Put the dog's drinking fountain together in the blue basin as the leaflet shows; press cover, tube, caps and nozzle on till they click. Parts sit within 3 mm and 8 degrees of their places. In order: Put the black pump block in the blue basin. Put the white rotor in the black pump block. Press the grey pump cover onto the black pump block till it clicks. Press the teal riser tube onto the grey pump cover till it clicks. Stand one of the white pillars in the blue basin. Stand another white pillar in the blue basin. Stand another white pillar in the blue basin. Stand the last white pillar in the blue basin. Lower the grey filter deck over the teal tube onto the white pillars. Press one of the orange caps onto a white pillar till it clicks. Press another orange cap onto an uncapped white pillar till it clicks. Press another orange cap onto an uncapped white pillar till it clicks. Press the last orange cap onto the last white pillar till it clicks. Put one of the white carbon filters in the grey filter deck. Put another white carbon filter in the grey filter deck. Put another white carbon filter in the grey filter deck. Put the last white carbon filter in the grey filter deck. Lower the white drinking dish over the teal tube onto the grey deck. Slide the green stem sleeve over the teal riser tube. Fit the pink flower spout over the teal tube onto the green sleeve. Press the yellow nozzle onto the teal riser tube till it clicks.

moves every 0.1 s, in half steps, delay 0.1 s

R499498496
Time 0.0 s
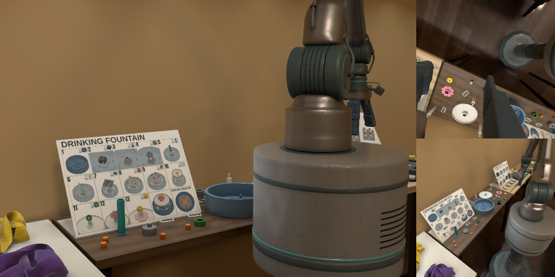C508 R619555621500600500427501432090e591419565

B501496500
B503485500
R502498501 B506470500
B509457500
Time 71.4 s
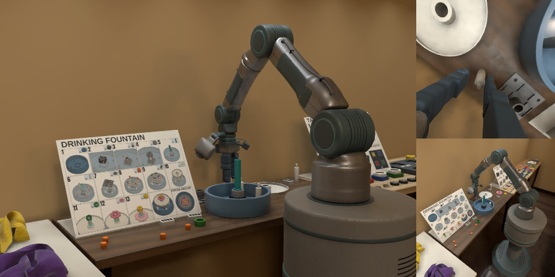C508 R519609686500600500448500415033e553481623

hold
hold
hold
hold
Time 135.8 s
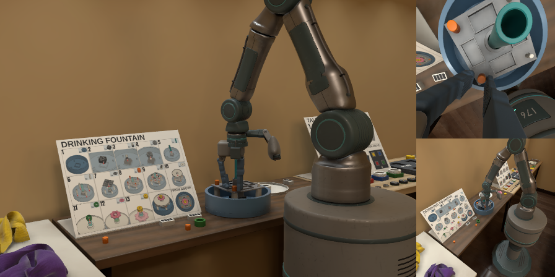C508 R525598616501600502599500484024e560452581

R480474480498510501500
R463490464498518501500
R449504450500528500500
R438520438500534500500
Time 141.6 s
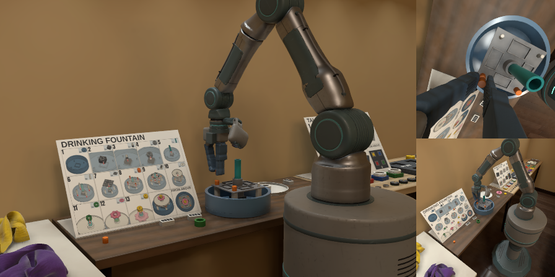C508 R513591641499600498565499424014e555458592

R582502550
R568514538
R552524523
R530524511
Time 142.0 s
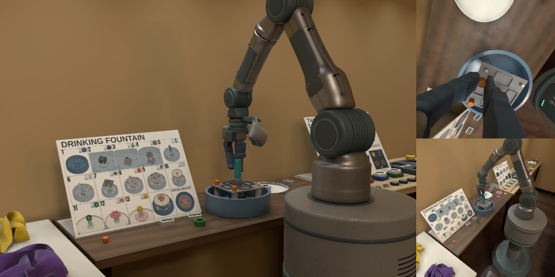C508 R529592651500600498565498424014e562457597

R513516503
R502506499
hold
hold
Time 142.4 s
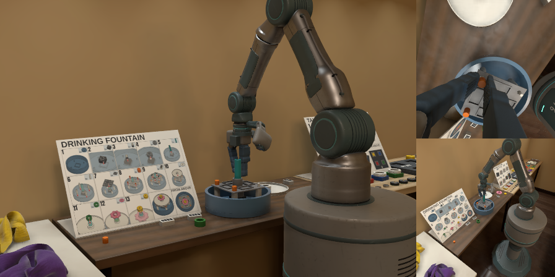C508 R531596652501600498565498424014e563459600

hold
R501498498
hold
R499498496
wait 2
R501498498
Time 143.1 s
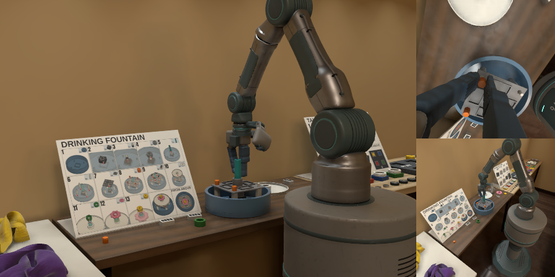C508 R531596651501600498565498424014e562459600

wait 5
R499498498498500501500
R499500498498500499500
R501504498
R501508498
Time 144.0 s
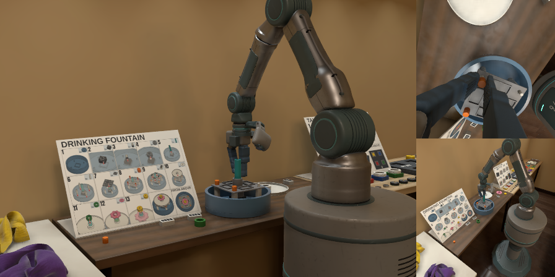C508 R531596651501600497565497424014e562459600

R501508498
R499508498
R499508498
R499508498
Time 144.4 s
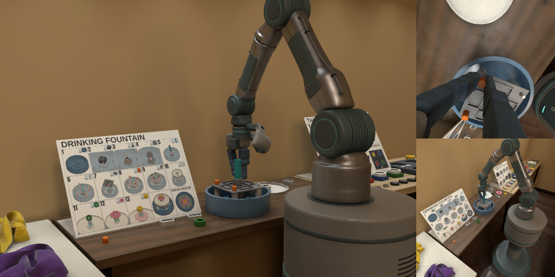C508 R531598651501600497565497424014e561460601

R501508498
R501508498
R501510498
R501514498
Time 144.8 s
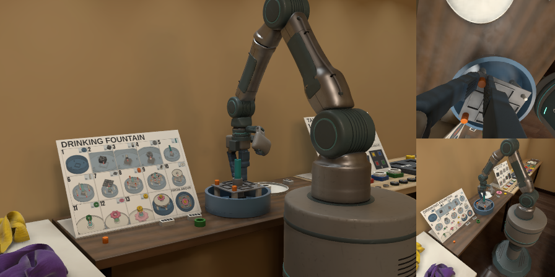C508 R531600651501600497565497424014e561461602

R501518498
R501522498
R499498498
hold
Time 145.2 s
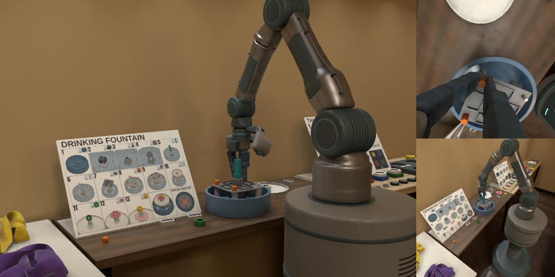C508 R531600651501600497565497424014e560461603

hold
hold
hold
hold
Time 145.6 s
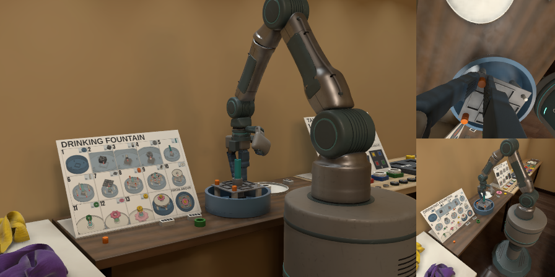C508 R531600652502600497565497424014e560461603

R501498498498500501510
hold
hold
hold
hold
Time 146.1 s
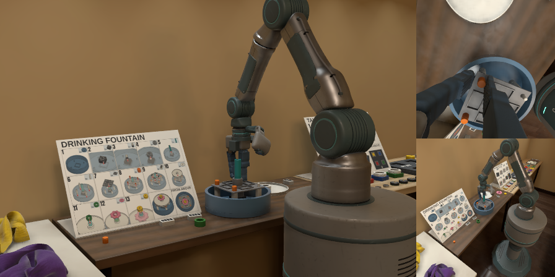C508 R531600652502600496565496424024e561461603

hold
R501496496
R501490496500502500505
R499474496
R494458493502502499500
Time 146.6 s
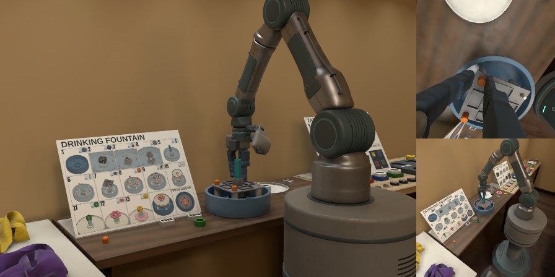C508 R531599651501600496564496424024e561461602

R480446487502506501500
R463440479500514500500
R442444468500522500500
R424454456500526500500
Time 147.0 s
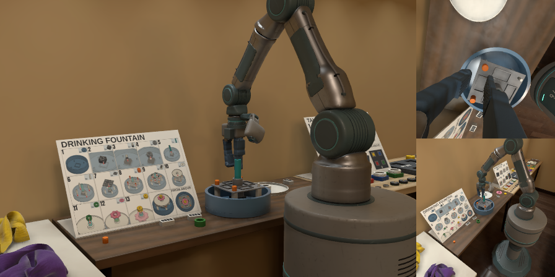C508 R525587648501600497559497419029e562457595

R414468449500530500500
R410480443501534502500
R409490440501534502500
R410496437501534502500
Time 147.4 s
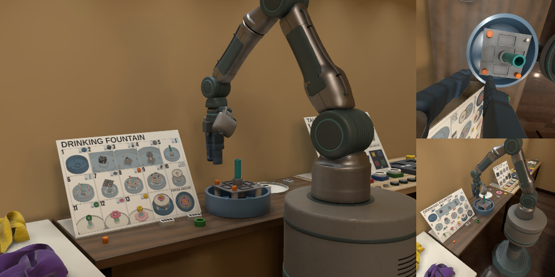C508 R507582637500600498538498408029e557455588

R412502435499534502500
R411506433499536502500
R415508430501536502500
R417510429501534502500
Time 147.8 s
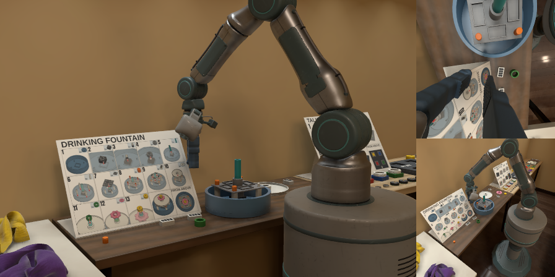C508 R487582623500600498513498401029e549457583

R420510426501534502500
R420510426499536502500
R421510424499536502500
R425510423501534502500
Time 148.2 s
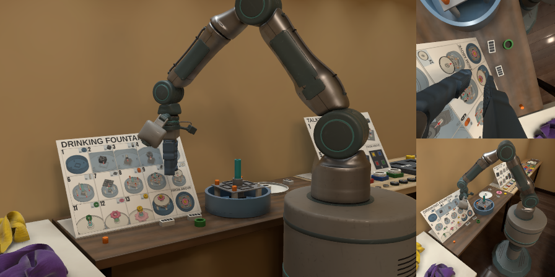C508 R469585608499600499486499401029e539461578

R429510420501534502500
R430512417501534502500
R432514417498534501500
R434516416498534501500
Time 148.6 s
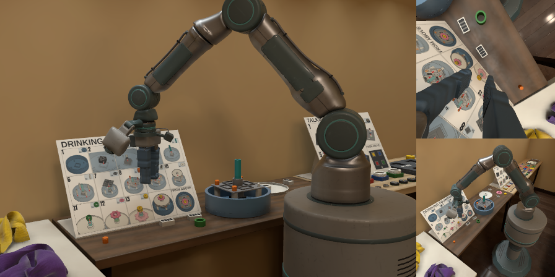C508 R453587590499600500461500408029e529466571

R436520416501534502500
R440526415501534502500
R444536416499532502500
R447544419499530502500
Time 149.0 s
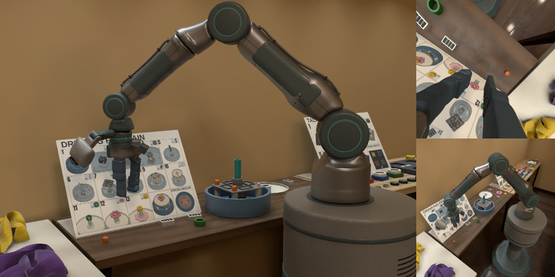C508 R439593572500600500439500421029e519473563

R455554427501526502500
R465562439501522502500
R479564460499514502500
R488558478499508502500
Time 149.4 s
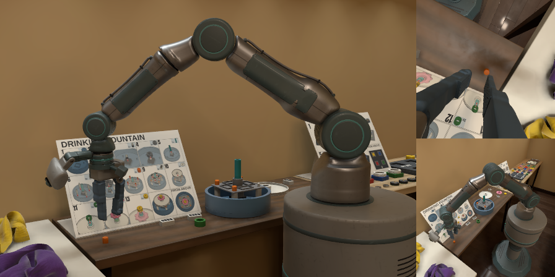C508 R430605558500600501425500434029e509484555

R497540490
R501520496
R502506499
hold
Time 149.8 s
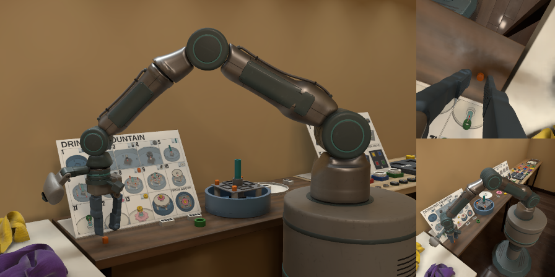C508 R429613556499600500424500435029e504490554

hold
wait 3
R505496503
hold
hold
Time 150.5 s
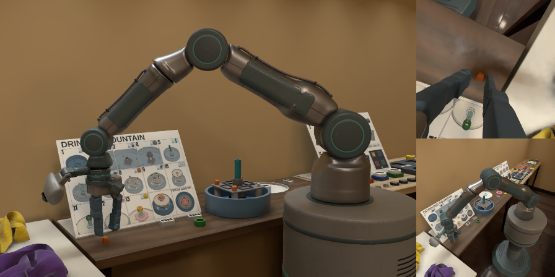C508 R429613556499600500424499435029e504490554

hold
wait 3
R502506499
R502514499
R504524501
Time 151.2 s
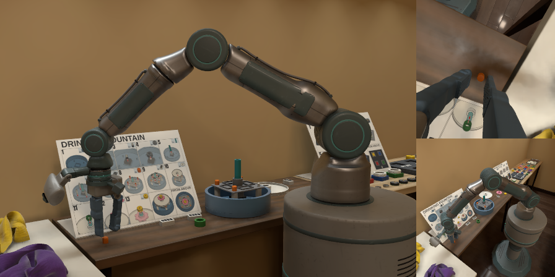C508 R429615556499600500424499435029e504490554

R505526503
R505520503
R505510503
hold
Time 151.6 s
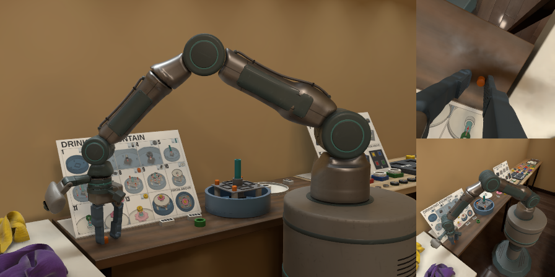C508 R429620556499600500424499435029e502493554

hold
hold
R502496499500500500471
hold
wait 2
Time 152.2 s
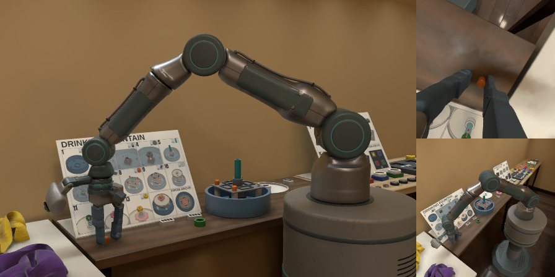C508 R429620557499600500424499435025e502494554

hold
hold
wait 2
R504486501
R509474502500502500500
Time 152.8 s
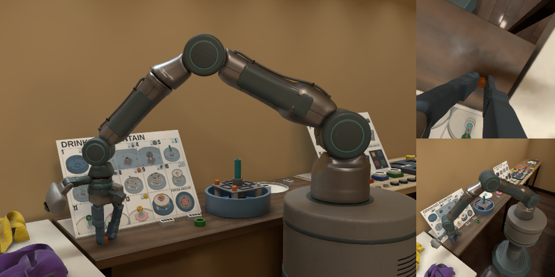C508 R429620557499600500424499435014e502494554

R521456509500508500500
R538446517500512500500
R561444527500518500500
R580448534499526498500
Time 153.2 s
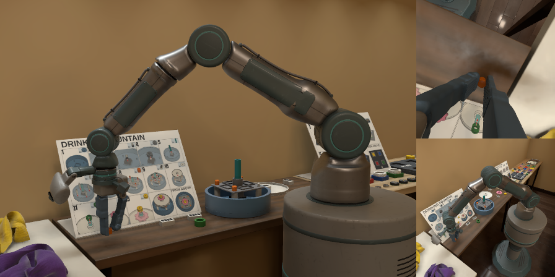C508 R433612558499600500421499439014e507486555

R590456540499530498500
R595464545499532498500
R596472549500532500500
R597476551500532500500
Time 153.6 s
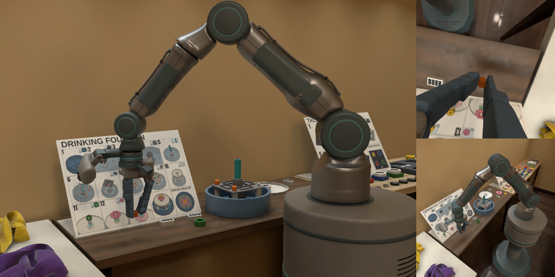C508 R451603567498600500410498457014e519472560

R595480551501534498500
R595482553501534498500
R594484555499534498500
R594484557499534498500
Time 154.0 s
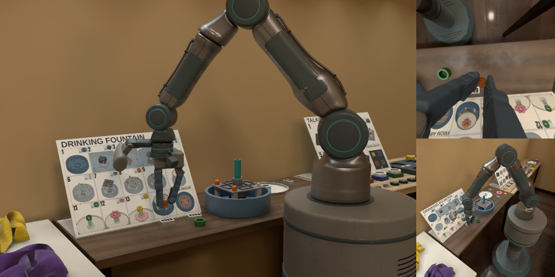C508 R471599578498600500402498481014e532462565

R593484560501532498500
R591486560501532498500
R591486560500534500500
R590486563500534500500
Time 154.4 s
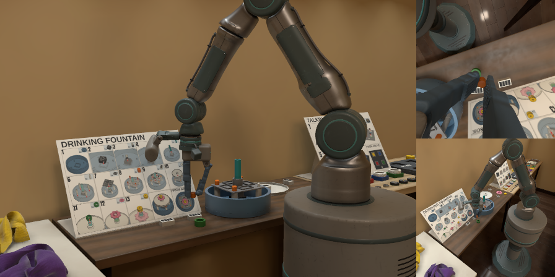C508 R491597590498600499400498506014e544455570

R590486565501534498500
R586486566501534498500
R585486568501532498500
R585488570501532498500
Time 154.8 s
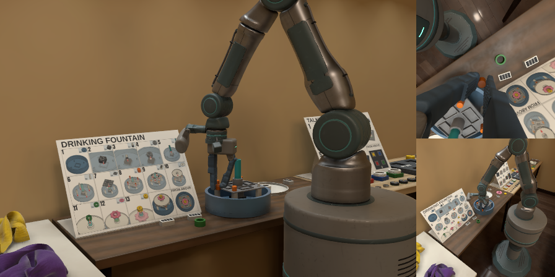C508 R510594604497600499405498531014e556451575

R584490573501534498500
R581492571501534498500
R577496570502532499500
R572500566504528499500
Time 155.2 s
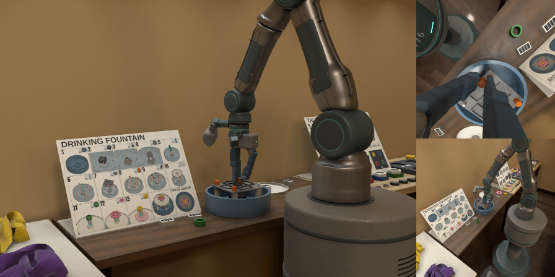C508 R527592619497600499416498554014e566450580

R561506558503524497500
R548512547501520498500
R529514530501512498500
R512512513
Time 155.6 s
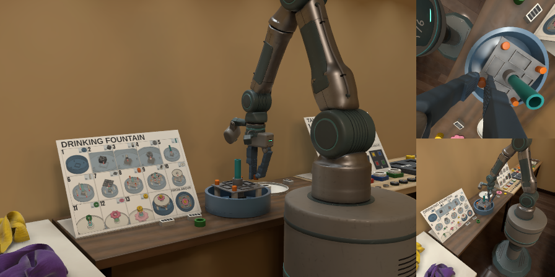C508 R541594631497600500427498568014e570451586

R503504503502502499500
hold
hold
hold
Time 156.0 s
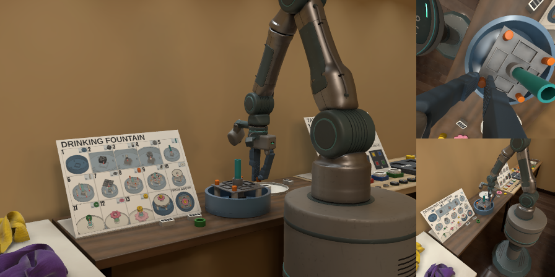C508 R542595633498600501429498570014e570451588

hold
hold
R499500496
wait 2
R499498498
